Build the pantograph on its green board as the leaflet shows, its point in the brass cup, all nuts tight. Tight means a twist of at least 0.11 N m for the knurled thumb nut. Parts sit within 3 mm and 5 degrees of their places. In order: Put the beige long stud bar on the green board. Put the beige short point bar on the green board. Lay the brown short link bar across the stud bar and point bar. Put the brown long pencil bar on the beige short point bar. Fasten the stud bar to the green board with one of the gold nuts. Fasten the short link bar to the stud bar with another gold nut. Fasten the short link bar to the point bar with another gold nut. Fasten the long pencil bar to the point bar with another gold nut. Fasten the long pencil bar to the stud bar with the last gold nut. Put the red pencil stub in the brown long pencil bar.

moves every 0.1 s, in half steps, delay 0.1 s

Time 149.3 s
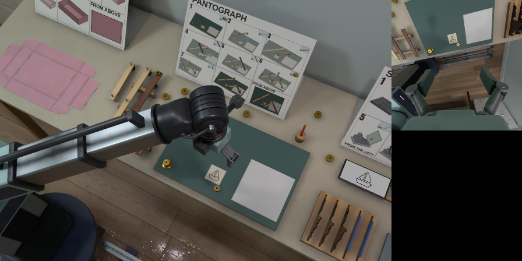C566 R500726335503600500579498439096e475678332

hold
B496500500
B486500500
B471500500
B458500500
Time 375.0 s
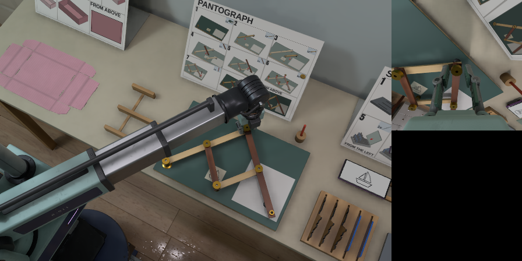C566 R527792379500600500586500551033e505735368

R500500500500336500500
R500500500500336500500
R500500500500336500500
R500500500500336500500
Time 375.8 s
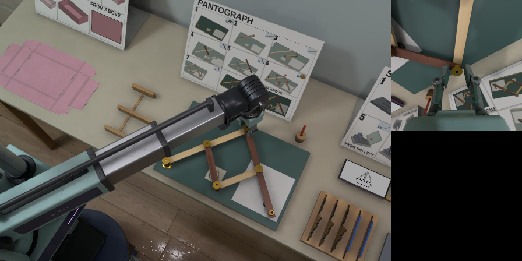C566 R527792379500600500430500572033e505735367

R500500500500336500500
R500500500500336500500
R500500500500336500500
R500500500500336500500
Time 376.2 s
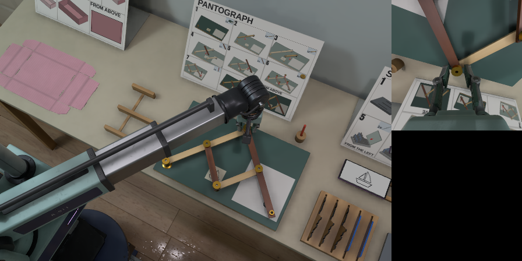C566 R527792379500600500400500490033e505735367

R500500500500336500500
R500500500500338500500
R500500500500346500467
R500500500500386500500
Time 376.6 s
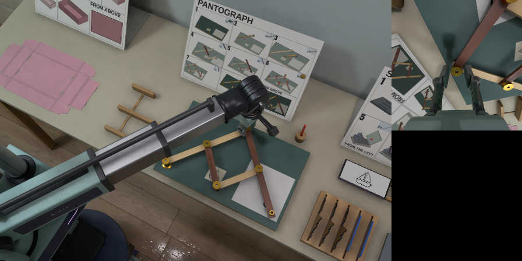C566 R527792379500600500437500423033e505735367

R500502500500442500500
R500502500500522500500
R500502500500588500500
R500502500500632500500
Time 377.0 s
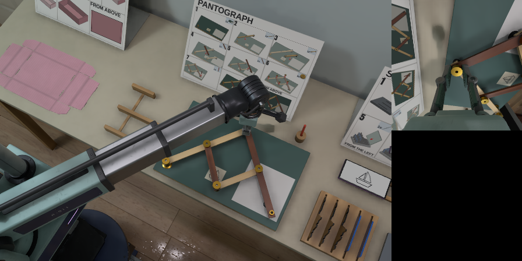C566 R527792379500600500468500405024e505735368

R500502500500652500500
R500502500500660500500
R500502500500662500500
R500502500500664500500
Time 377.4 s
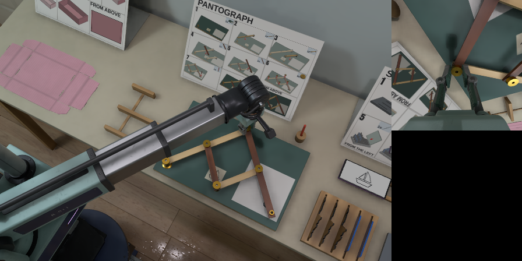C566 R527792379500600500409500458024e505735367

R500502500499664501500
R500502500499664501500
R500502500499664501500
R500502500500664500500
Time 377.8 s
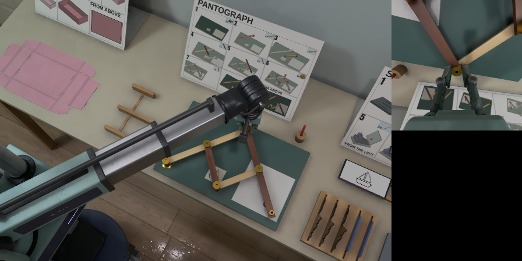C566 R527792379500600500411500545024e505735367

R500502500500664500500
R500502500500664500500
R500502500500664500500
R500502500500664500500
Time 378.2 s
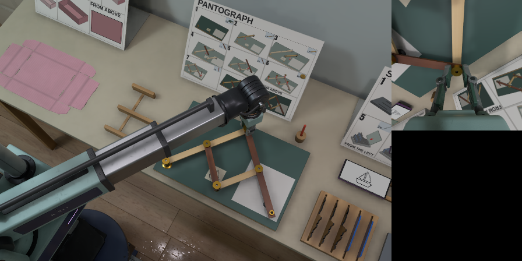C566 R527792379500600500480500598024e505735367

R500502500500664500500
R500500500499664501500
R500500500499664501500
R500500500500664500500
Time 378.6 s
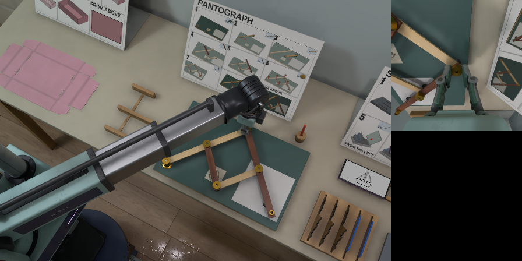C566 R527792379500600500564500577024e505735368

R500500500500664500500
R500500500500664500500
R500500500500656500500
R500500500500614500500
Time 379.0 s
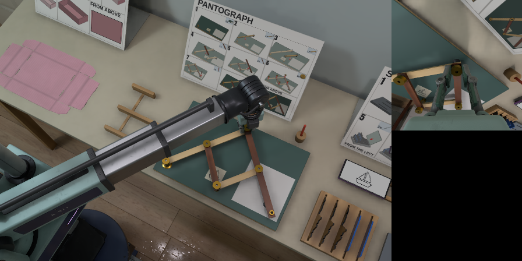C566 R527792379500600500600500498024e505735367

R500500500500566500500
hold
hold
hold
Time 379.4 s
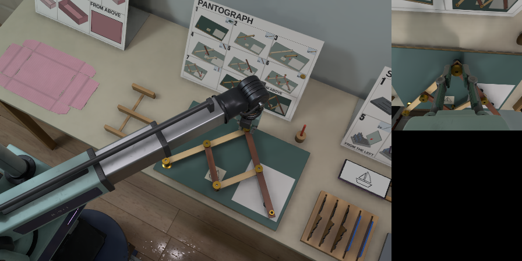C566 R527792379500600500592500461024e505735367

hold
R500500500500450500514
R500500500500400500509
R500500500500360500500
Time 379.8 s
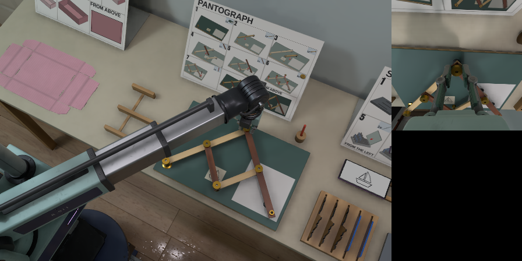C566 R527792379500600500596500471028e505735367

R500500500500346500500
R500500500500340500500
R500500500500338500500
R500500500500336500500
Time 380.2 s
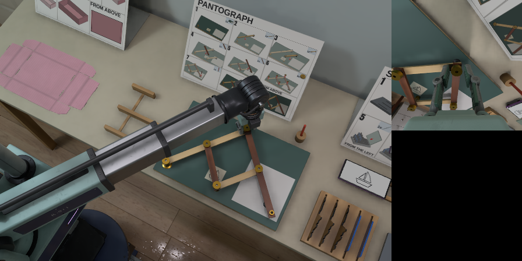C566 R527792379500600500586500552033e505735367

R500500500500336500500
R500500500500336500500
R500500500500336500500
R500500500500336500500
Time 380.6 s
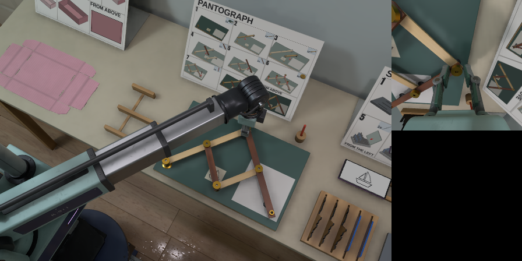C566 R527792379500600500513500599033e505735367

R500500500500336500500
R500500500500336500500
R500500500500336500500
R500500500500336500500
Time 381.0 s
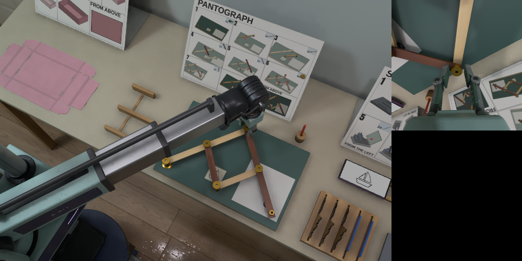C566 R527792379500600500430500572033e505735367

R500500500500336500500
R500500500500336500500
R500500500500336500500
R500500500500336500500
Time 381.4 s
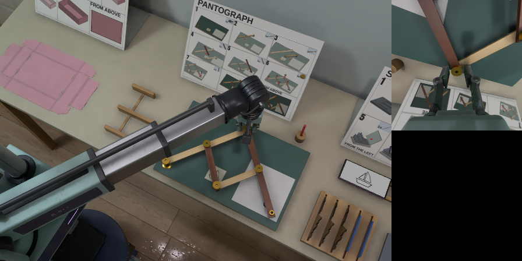C566 R527792379500600500400500490033e505735367

R500500500500336500500
R500500500500338500500
R500500500500346500467
R500502500500386500500
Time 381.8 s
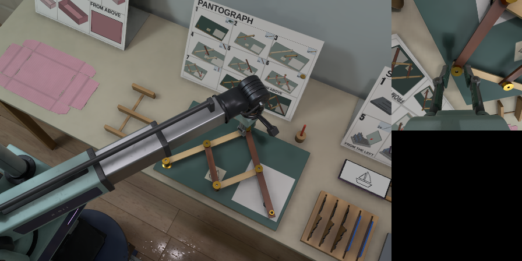C566 R527792379500600500445499416033e505735368

hold
hold
R500502500500498500500
R500502500500546500500
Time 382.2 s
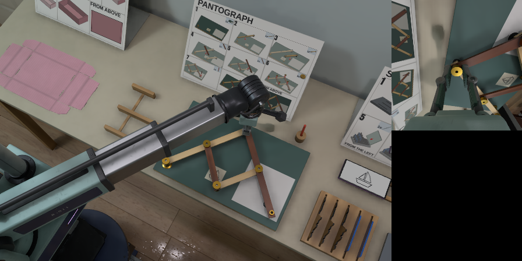C566 R527792379500600500481500402024e505735368

R500502500500596500500
R500502500500634500500
R500502500500652500500
R500502500500658500500
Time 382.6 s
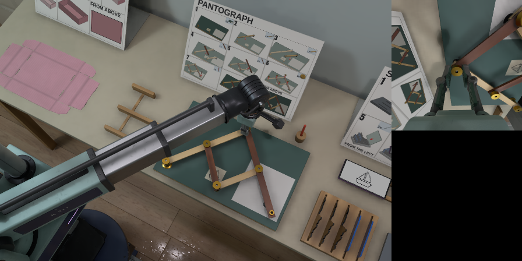C566 R527792379500600500436500423024e505735368

R500502500500660500500
R500502500500662500500
R500502500500662500500
R500502500500662500500
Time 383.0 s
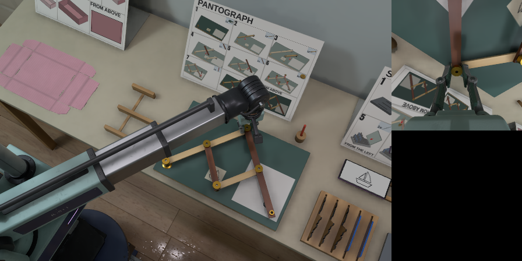C566 R527792379500600500401500489024e505735367

R500502500500662500500
R500502500500662500500
R500502500499662501500
R500502500499662501500
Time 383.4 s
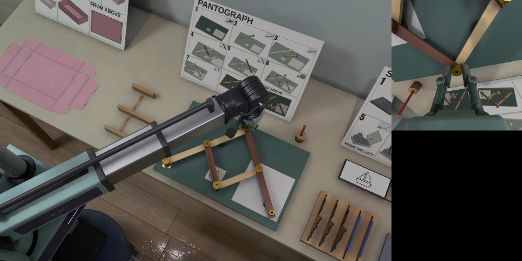C566 R527792379500600500437500578024e505735367

R500502500499662501500
R500502500500662500500
R500502500500664500500
R500502500500664500500
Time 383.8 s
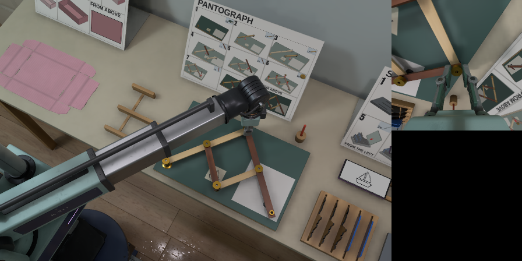C566 R527792379500600500520500598024e505735367

R500502500499654501500
R500502500499612501500
R500502500499566501500
hold
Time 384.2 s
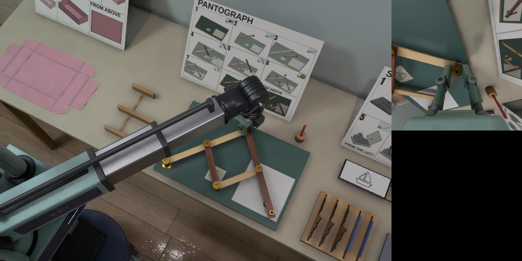C566 R527792379500600500582500557024e505735367

hold
hold
hold
R500502500500520500500
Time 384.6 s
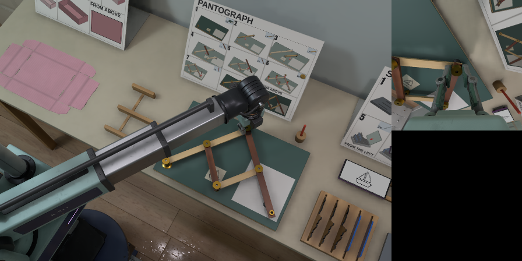C566 R527792379500600500587500550024e505735367

R500502500500542500500
R500502500499560501500
R500502500499568501500
R500500500499570501500
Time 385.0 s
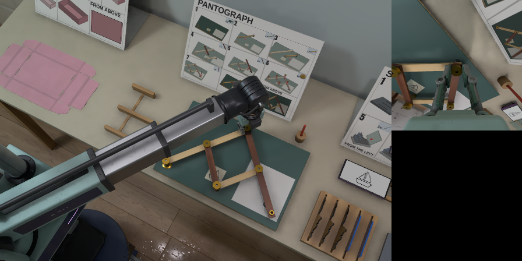C566 R527792379500600500596500530024e505735367

R500500500500572500500
R500500500500572500500
R500500500500572500500
R500500500500572500500
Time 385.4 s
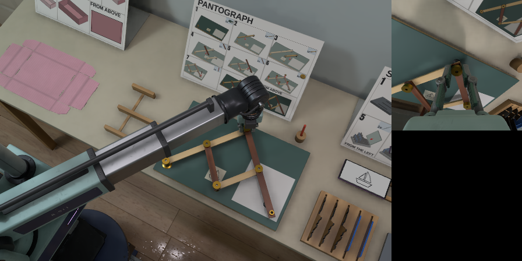C566 R527792379500600500600500496024e505735367

R500500500499570501500
R500500500499558501500
R500500500500490500500
hold
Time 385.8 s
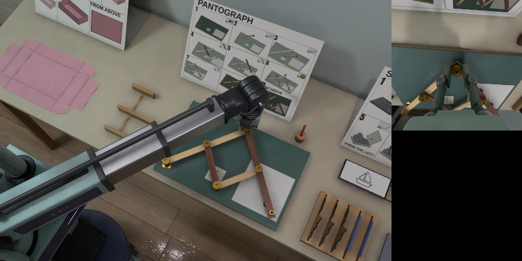C566 R527792379500600500591500458024e505735368

hold
hold
hold
R500500500
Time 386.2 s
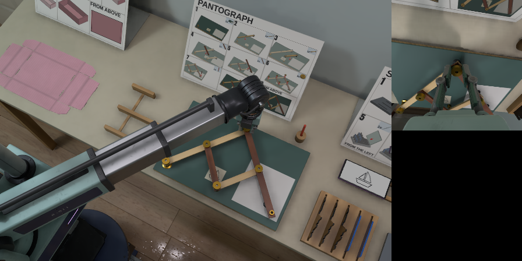C566 R527792379500600500596500471024e505735368

R500500503
hold
R500500503500498500516
hold
R500500500
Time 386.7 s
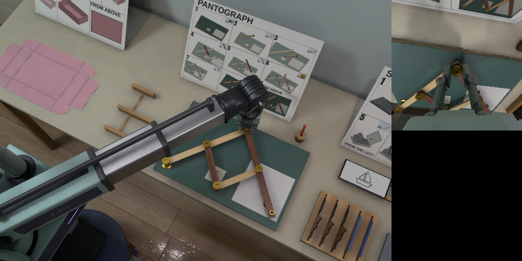C566 R527792379500600500596500471024e505735368

hold
hold
hold
R503482500501500499500
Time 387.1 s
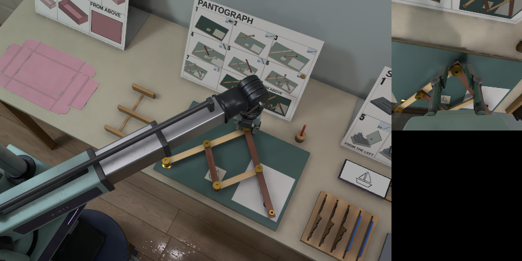C566 R527792379500600500596500472040e505735368

R511464497506504494500
R541450488517516483500
R580446479533528471500
R617456469552540462500
